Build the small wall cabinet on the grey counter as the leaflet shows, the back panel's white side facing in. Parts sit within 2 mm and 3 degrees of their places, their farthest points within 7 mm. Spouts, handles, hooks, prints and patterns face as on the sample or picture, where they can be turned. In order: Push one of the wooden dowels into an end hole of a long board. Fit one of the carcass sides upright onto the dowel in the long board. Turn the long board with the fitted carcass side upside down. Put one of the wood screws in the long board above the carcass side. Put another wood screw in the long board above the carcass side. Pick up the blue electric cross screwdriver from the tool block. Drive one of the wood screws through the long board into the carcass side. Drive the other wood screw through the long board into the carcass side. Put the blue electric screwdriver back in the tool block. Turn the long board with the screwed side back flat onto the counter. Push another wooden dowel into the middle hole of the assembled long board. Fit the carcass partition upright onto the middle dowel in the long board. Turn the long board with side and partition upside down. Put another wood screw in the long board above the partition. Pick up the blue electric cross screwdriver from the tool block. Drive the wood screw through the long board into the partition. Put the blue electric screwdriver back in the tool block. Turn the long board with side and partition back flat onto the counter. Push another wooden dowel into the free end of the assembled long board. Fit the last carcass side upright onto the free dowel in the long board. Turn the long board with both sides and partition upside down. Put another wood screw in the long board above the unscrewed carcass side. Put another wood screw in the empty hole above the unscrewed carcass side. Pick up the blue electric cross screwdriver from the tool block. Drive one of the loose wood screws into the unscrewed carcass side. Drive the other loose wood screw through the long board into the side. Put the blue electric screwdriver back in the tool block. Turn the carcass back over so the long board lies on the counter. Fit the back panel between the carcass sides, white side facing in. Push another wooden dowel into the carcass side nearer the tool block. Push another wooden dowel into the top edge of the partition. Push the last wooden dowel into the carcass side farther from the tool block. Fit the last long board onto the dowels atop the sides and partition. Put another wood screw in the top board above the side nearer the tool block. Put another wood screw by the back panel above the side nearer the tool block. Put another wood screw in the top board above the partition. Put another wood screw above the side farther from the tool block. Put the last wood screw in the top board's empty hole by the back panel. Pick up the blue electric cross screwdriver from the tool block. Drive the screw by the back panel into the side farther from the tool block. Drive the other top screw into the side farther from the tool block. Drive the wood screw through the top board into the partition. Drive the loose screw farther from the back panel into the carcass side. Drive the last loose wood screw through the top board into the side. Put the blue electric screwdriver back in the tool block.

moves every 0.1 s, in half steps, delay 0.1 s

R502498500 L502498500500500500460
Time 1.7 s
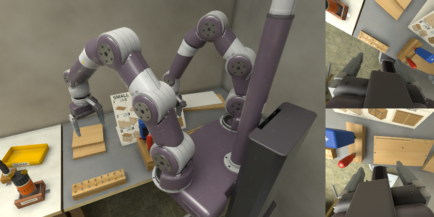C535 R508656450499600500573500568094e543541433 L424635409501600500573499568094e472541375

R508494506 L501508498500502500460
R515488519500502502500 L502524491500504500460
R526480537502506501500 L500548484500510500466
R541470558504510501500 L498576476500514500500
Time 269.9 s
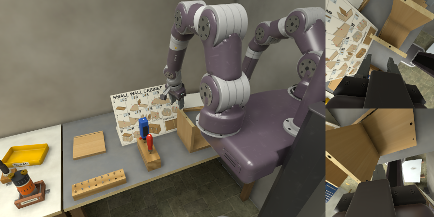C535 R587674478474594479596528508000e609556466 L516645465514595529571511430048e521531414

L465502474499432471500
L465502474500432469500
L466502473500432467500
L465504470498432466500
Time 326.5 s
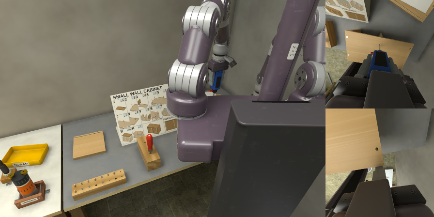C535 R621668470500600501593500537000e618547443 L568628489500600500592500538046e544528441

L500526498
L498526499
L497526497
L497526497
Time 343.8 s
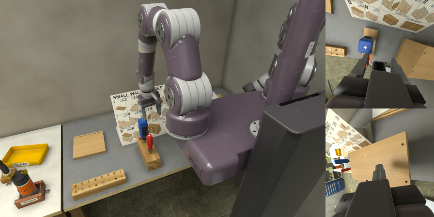C535 R599655489434574516574558534000e624551449 L487651451511599510590486542066e492532416

L577512495534484454500
R497498497 L566518500532486457500
L546518503527488466500
L530514503519492477500e493534487
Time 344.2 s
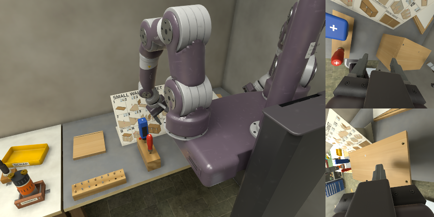C535 R598655489434574517574558534000e624552449 L503654450537587533576451544066e495540404

L515506500511496487500e490516501
hold
hold
hold
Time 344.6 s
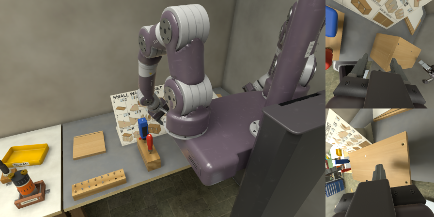C535 R598655489434574517574558534000e624552449 L506656451542581540570443542066e494545403

hold
hold
L500500498 B495493500
B487481500
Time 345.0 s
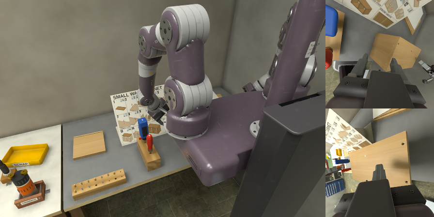C535 R598655489435574517574558534000e624552449 L506656450542581540570443542066e493545403

R505498497500500502500 B478469500
B473462500
B472460500
B475464500
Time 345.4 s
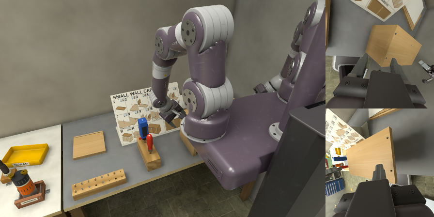C535 R615655485434573517574559534000e638552446 L522655446542581540570443542066e508545399

B482475500
B492489500
hold
hold
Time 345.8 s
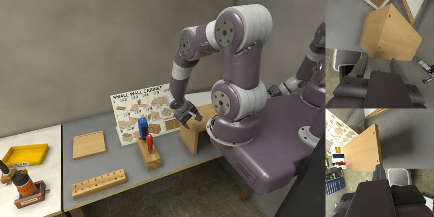C535 R627655482434573517573559534000e651552443 L534655444542581540570443542066e520545396

hold
hold
hold
hold
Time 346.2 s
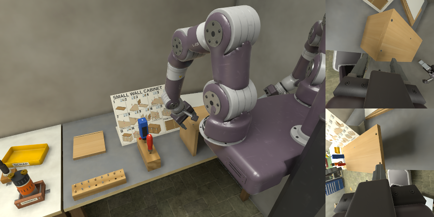C535 R625655483434573517574558534000e651552443 L532656444542581540570443542066e520545397

hold
hold
L493500498500500500460
R495498497 L495500497500500500460
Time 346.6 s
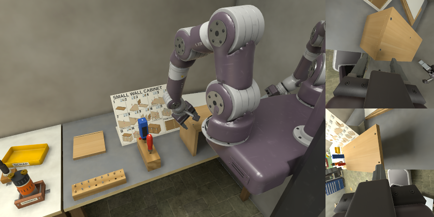C535 R625655483434573517574559534000e651552443 L532656444542581540570443542066e520545397

R497498497 L497498497500500498460e493498506
R498498499 L499498496500500498470e490496511
Re498500500 L499500496e494498510
hold
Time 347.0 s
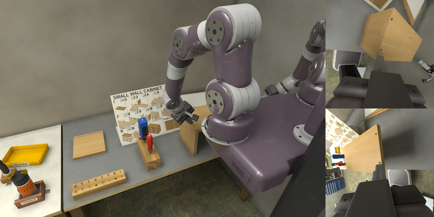C535 R624655483434573517574559534000e650552443 L532656444543581540570442543000e519545398

R499498496
hold
hold
hold
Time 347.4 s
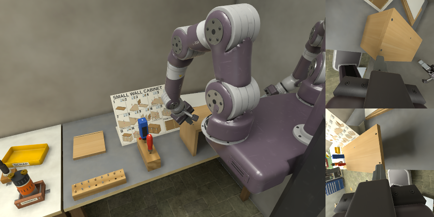C535 R624655483434573517574559534000e650552443 L532656444543581540570442543000e519544398

hold
R500508498 L498510500
R500520498 L498524500500502500500e493520514
R498532499500504500500e501514504 L499538504500504502500e487530524
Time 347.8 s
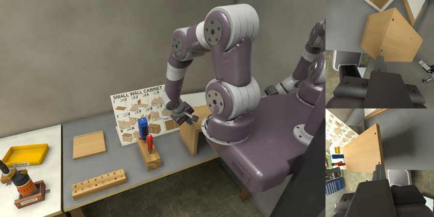C535 R624656483434573517574559534000e650553443 L532658444543581540570442543000e519545399

R498540499 L500548506500504502500
R495540495500504500500 L501544506
R494534493 L505536503500502500500
R490522492 L511522501
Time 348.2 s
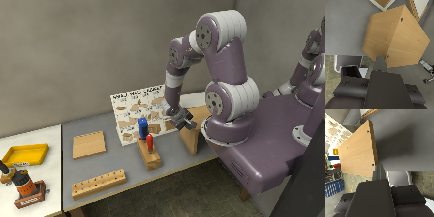C535 R623665483434573518574559531000e651560445 L532667446544582538571443541000e517554403

R487512491 L513512501
R485504491 L513504503
R485500491 L514500505
R483500490 L516500504
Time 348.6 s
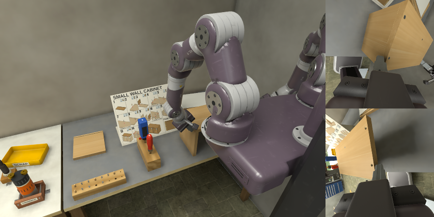C535 R622668482435574519575558532000e650562445 L534670447543582538572443541000e518557405

R483500490 L516500504
hold
hold
hold
R485488489 L511490503
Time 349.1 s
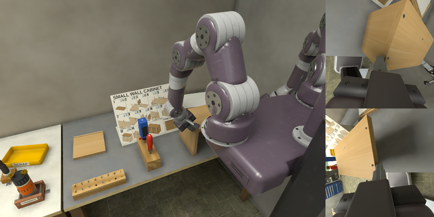C535 R621668483436574520576557532000e649562445 L535670447543582537572444541000e519557405

R485476489 L511476501
R486458487 L511456501
R486444485497498505500 L512444499
R485438489493498504500 L511438501499500494500
